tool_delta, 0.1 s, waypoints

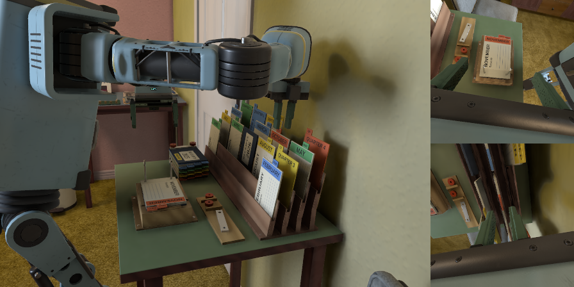R 191 229 880, -5 100 1, 95 4 30, 24. L -173 245 935, 15 67 -73, -98 0 -20, 110. Base. Camera 470, 1 31 95, 100 -2 0

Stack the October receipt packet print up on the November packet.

R500500540499500500500 L500500501500500500500 B500500500
